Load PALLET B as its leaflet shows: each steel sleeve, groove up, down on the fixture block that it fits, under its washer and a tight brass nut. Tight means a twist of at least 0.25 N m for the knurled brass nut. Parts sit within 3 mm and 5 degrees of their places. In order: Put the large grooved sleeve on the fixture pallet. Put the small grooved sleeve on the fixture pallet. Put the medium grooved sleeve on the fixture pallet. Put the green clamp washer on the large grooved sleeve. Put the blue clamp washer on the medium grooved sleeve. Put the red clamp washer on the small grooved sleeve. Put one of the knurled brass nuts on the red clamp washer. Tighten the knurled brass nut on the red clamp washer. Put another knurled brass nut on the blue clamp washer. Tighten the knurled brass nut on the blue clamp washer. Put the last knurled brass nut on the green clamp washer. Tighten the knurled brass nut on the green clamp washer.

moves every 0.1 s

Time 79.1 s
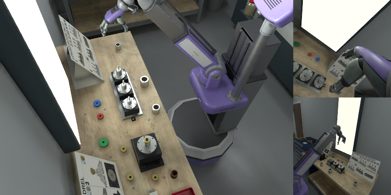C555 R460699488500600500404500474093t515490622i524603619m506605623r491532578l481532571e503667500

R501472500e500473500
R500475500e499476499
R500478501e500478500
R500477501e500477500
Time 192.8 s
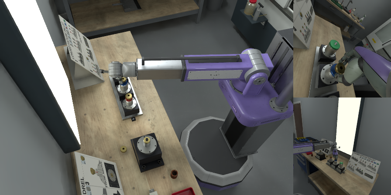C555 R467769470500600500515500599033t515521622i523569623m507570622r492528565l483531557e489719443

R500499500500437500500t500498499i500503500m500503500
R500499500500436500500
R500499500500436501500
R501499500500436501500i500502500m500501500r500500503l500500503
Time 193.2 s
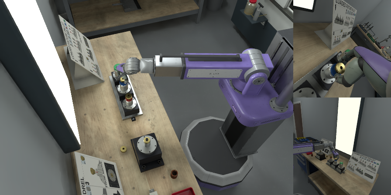C555 R466769469502600500436501577038t515519621i524572623m507573622r492528565l483531557e509719449

R501499500499437502500i500502500m500501500l500500504
R501498500499437502500t500501501i500502500m500502501r499502508l499500509
R500498500499437502500i500502500r499502507l500500505
R500498500499437501500r499501505l500501508
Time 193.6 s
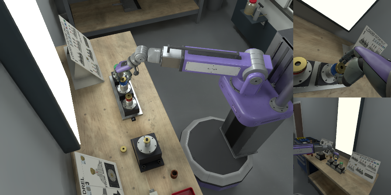C555 R467769469502600501400502504039t515520622i524574623m507575623r492530574l482531564e519719465

R500498501499437501500r500501503l500501506
R500498500499437501500r500501503
R500498500498437501500t500504500i500498500m500496500r500501503l500501504
R500499500498439501500t500505500i500496500m500494500l500501502
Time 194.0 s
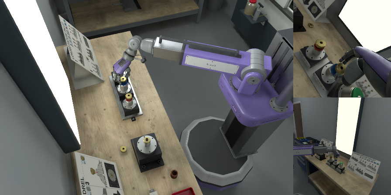C555 R467769469501600502422502437038t515521622i524575623m507574623r492531577l482532569e510719482

R500499501498451501500t500505500
R500499501498473501500t499500500i500497500m500496500
R500498500499490500500t499501499m500499499
Rt500517495i499494499m499491497r500499497l501500499
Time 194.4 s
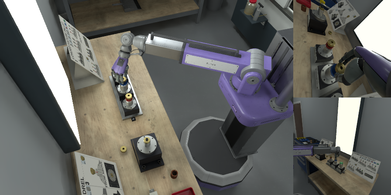C555 R467769469500600500458500409033t516522622i524570623m507570623r492531579l482532570e500719489

R500499500t503532488i499487497m499485494r500499496l501499496
R501499500500504500500t504538484i498484496m499481493l502499496
R500499500500523500500t503534485m499482493r500499496l502499496
R500499500500544500500t503532487i498487497r500499496l502499496
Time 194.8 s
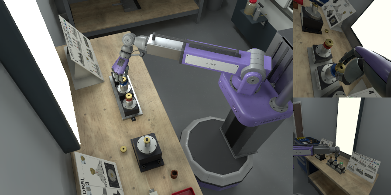C555 R467769469501600500442501419028t516525622i523568622m506569623r492530574l483531565e502719488

R500499500500558500500t502526490i499490498m499486495r500499496l501499496
R499499500500561501500t501525491m500487495r500499496l501499496
R499499501500562501500t501520493i499493498m500489496r500499496l500499496
R500499501501562501500t500517495i499495499m500491497r500499496l500500497
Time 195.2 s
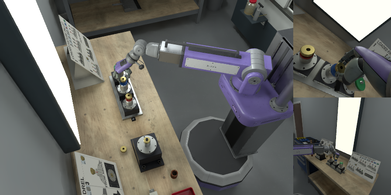C555 R467769469502600499401501486028t516525622i523568622m506569623r492529570l484530560e517719475

R500499501501563501500t500514496i499496499m500492498r500499496
R500499501501562501500t500513497r500499496l500501498
R500500502501562501500t500515495i500494499m499490497r500500496
R500500502501563500500t501518494i499493499m499489496
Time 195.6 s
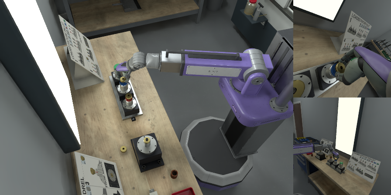C555 R466769469500600498423501564029t515525622i524569622m506569623r492528566l483531557e517719457

R501499502502563499500t501519494m499489496r500500497
R501499502501563499500t501520494i499492499m500488496r500500497
R501499502501563499500t501521493
R502499502501562499500t501516495i499494499m500491497r500500498
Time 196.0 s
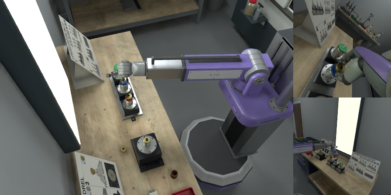C555 R466769469499600499496501600029t516525622i524568623m507569623r492528565l483531557e500719444

R502500502500562498500t500506499i499499500m499497500r499500500
R502499502500554498500t500501500i499500500m499500500r500500501
R502499502500516498500t500501500i500501500m499501500
R501500501500473499500t500501500i500501500
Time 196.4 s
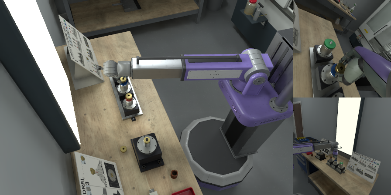C555 R467769470500600500541500591032t516522622i523569623m506570623r492528566l483531557e483719445

R502499500500447500500t501501500i500502500m500501500
R501499500500438500500t499499499i500503500m500503500
R501499501501437500500t499497499i500504500m500504500
R500499501501436500500i500503500
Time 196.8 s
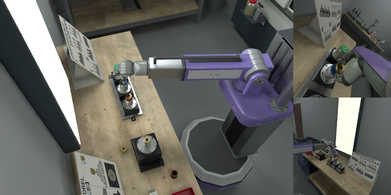C555 R466769470501600500464501593037t516520622i523573623m506573623r492528566l483531557e502719445

R501499500500437501500i500501500
R500499499499437501500m500501500r500500503l499501504
R501499500499437501500t500501500i500501500r499501506l500500505
R501498501500437502500l499501510
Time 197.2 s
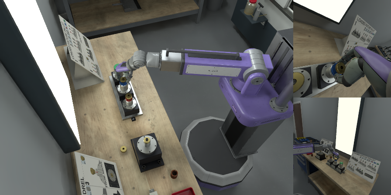C555 R467770469502600500406502535039t516519622i523574623m506574623r492529570l483531561e517719459

R501498501499437502500l500501506
R500498500499437502500t499500500r500501503l500500503
R500499500499438501500r500501503l500501502
R500499500499438501500t499501500i501499500m500498500r500502505l500501506
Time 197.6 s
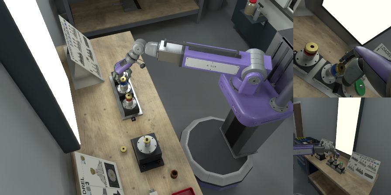C555 R467769468501600501411501454039t515520622i523574623m506575623r492530575l482532566e516719476

R500499501499437500500t500505500i501496500m500495500l500501505
R501499501498442500500
R501499501498461500500t500501500i500495500m500496500
R500498501498482500500t500504499i499499500m500498499r500500499
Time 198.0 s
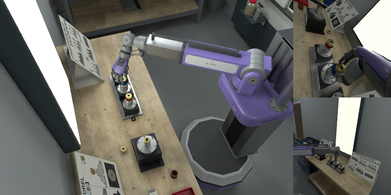C555 R467769469500600500456500410032t515522622i524570623m506570623r492531578l482532570e501719488

R500498500t501519495i499492499m500491497r500499496l501500498
Rt503533487i498486496m500485493l501499496
Rt504535485i498483496m500483493r500499496l502499496
R500499500500512500500t503533486m499482493r500499496l502499496
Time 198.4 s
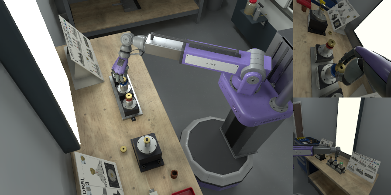C555 R467769469500600500457500410028t516525621i523568623m507568622r492530575l483531566e500719489

R500499500500534500500t502531487i498486496m499484494r500499496l502500496
R500499500501552500500t501528489i498487497m499485495r500499496l501499496
R500499500500560500500t501523492i499490497m500488496r500499496l501499496
R499499501500562501500t501519494i499492498m500490497r500499496l500499496
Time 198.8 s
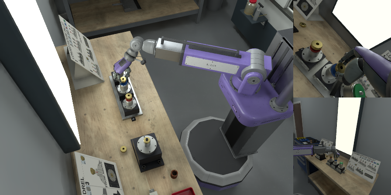C555 R467769469501600499410501456028t516525622i524568623m506569623r492529571l484530561e512719481

R499499501501563501500t500515496i499494499m500492498r500499496
R500499501501562501500t500513496i499495499m500493498r500499496
R500499501501562501500r500500496l500501499
R500500502501563500500r500500496l500501499
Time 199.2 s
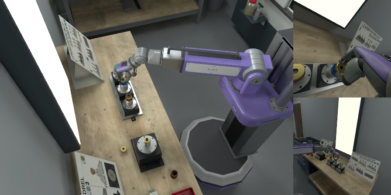C555 R466769469500600499407501538029t515525622i524568623m507570623r492528567l483530558e519719463

R500499502501562500500t501516496i499493499m499490497l500501499
R501499502501563500500t502519494i499491498m499488496r500500497
R501499502501563500500t502521493
R502499502501563499500i499491498
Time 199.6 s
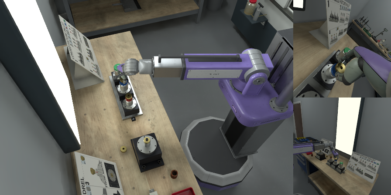C555 R466769469499600499465501594028t516525622i524568622m506569623r492528565l483531557e508719448

R502499502501563498500
R502499502501562498500t500511497i499496499m500495498r500500499
R502499502500562498500t499500500i499500500m500501500r500500501
R502499502500541499500i500501500r500500501
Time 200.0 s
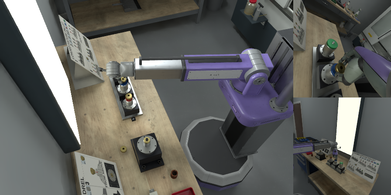C555 R467769469499600500545501589031t515523622i523568622m506570623r492528565l483531557e486719444

R502499501500502499500t500499500i500501500m500501500r499500500
R502499501500467499500i500501500m500501500r500500499
R501499500500448499500t501500500i500502500m500502500
R500499500500439499500t499498499i500504500m500504500
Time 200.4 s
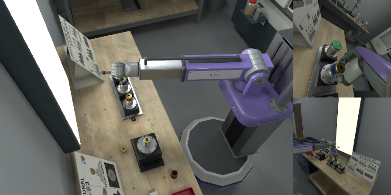C555 R467769469500600499505501600034t516521622i524570623m506571623r492528565l483531557e492719443

R500499500500437500500i500503500m500503500
R500499501500437501500m500503500r500500503l500500502
R500499500500436501500i500501500r500500505l500499506
R501499500500437501500t500500501i500502500r499502509l499501507
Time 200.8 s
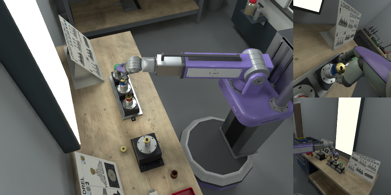C555 R466770469502600500429502570039t515520621i524573623m506575623r492528569l483530560e511719451

R501499500500437502500l500500507
R501499500500437502500r499501504l500501507
R501498500500437502500r500501504l500501506
R500498501499437501500r500501503l500501502
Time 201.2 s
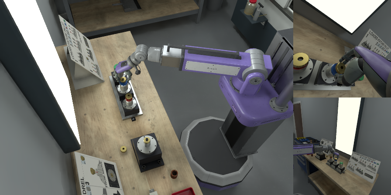C555 R467770469501600501400501494040t515520622i524575623m506575623r492530576l482531568e519720467

R500498501499437501500r500501502l500501502
R500499501499440501500t500504500i500499500m500497500l500501503
R500499500498446501500t500506500i500497500m500495500
R500499500498461500500
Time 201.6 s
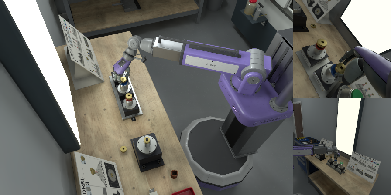C555 R467770469500600501431500428035t516522622i524573623m506572623r491531578l482532570e509719483

R500498501499479500500t499500499i500497500m500496500
Rt499500499
R500499500i500498500
Ri500498500m501500500
R501500500499503500500i500500501
